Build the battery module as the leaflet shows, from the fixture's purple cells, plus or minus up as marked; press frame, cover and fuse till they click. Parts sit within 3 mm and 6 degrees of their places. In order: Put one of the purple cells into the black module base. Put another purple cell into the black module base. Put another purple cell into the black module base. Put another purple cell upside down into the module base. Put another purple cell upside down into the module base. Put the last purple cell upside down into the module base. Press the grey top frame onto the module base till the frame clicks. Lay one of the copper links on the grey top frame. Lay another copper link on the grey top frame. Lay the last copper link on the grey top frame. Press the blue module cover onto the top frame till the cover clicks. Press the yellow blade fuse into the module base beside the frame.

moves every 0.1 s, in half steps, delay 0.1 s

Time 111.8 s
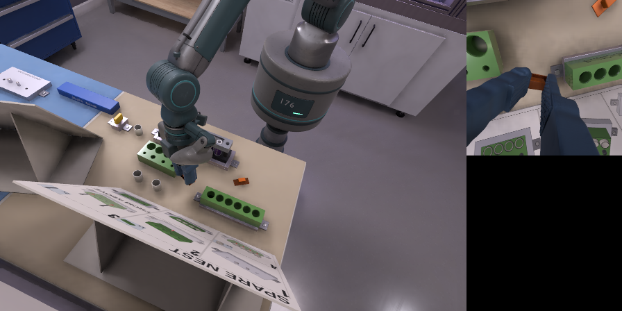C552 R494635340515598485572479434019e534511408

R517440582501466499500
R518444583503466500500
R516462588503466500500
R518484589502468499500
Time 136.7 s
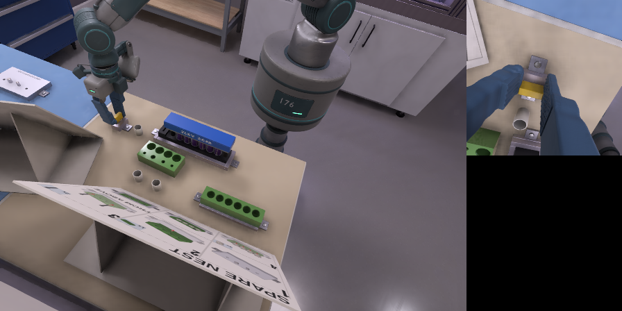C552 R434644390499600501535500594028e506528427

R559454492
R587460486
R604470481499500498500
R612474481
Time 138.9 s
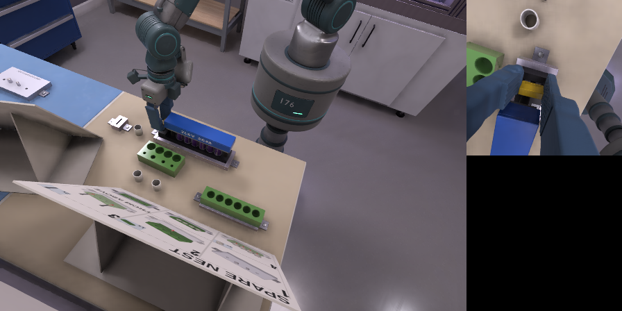C552 R470639384499600499535501594028e525507424

R503514501
R503516501
R503518501
R503520501
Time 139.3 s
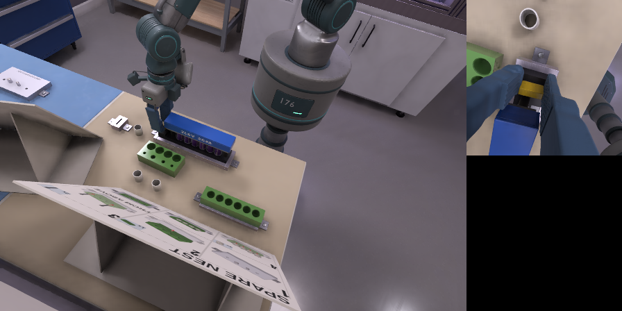C552 R470640384499600499535501594028e524508423

R503514501
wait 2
R503512503
R503508503
R503502503
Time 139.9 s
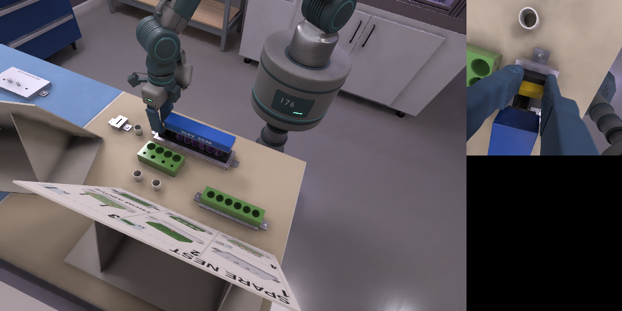C552 R470641383499600499535501594028e524508423

R503496503
R503492503
R503490503
R503490501
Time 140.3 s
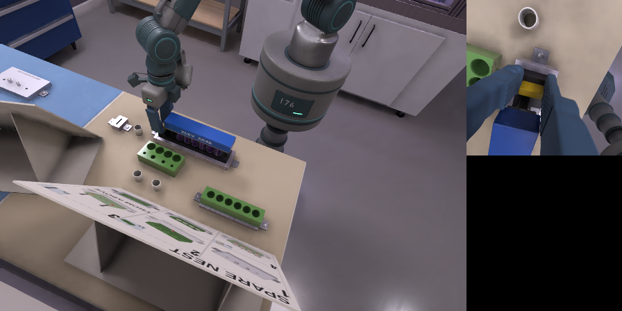C552 R470641384499600500535501594028e524508423

hold
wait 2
R503498501
R503500501500500500510
hold
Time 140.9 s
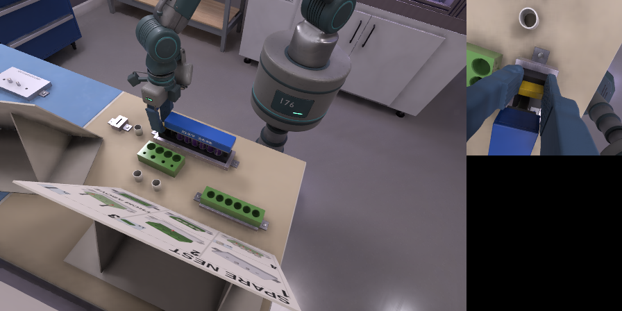C552 R470640384499600500535501594028e524508423

hold
hold
R503494501
R503482503
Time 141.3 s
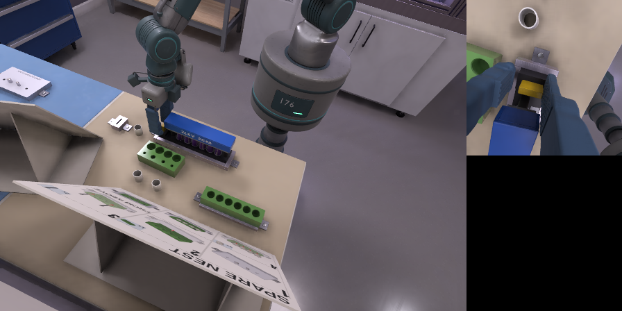C552 R470641384499600500535500594038e524508423

R502462506
R504432505
R503408503500500500522
R503394501
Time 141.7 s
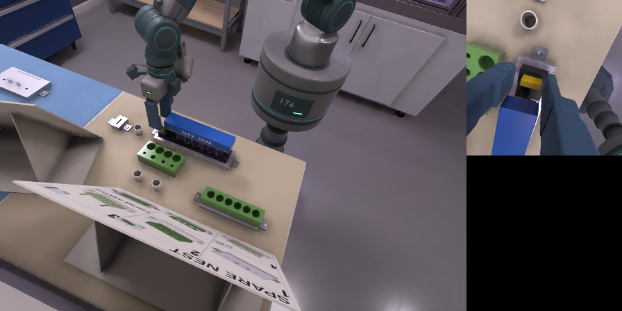C552 R470633384499600500535501594038e527504426

R503392501
R501410502
R503436501
R503468501
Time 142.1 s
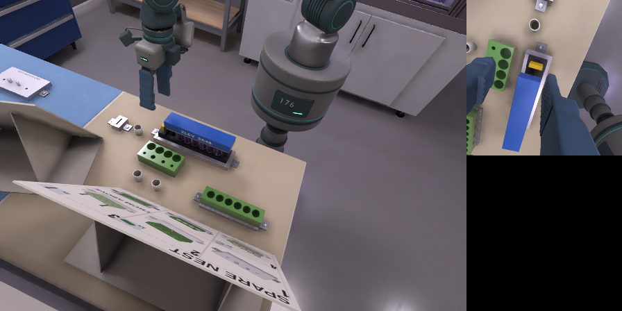C552 R470611384499600500535501594060e536494432

hold
hold
hold
R503498501
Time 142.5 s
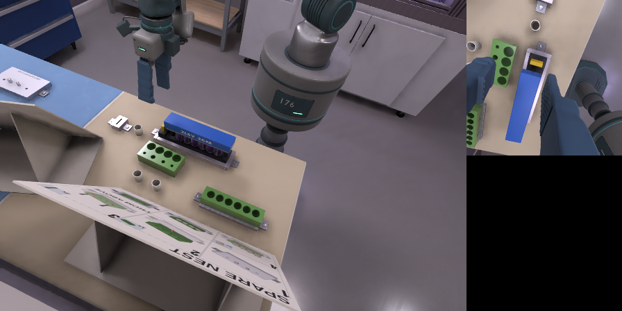C552 R470608384499600500535500594060e537494432

hold
hold
R503498501
hold
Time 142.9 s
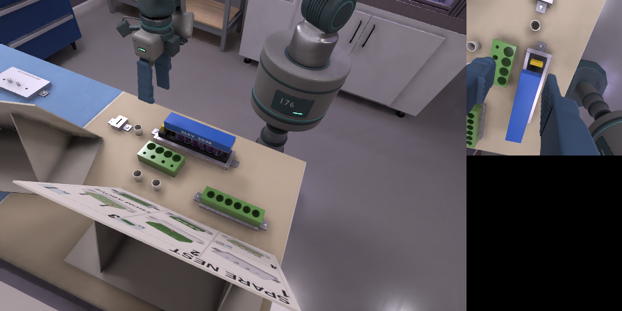C552 R470608384499600500535500594060e537494432

hold
hold
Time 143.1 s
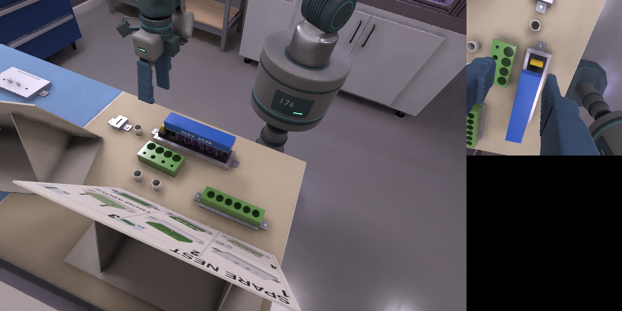C552 R470608384499600500535500594060e536494432

R503498501
done
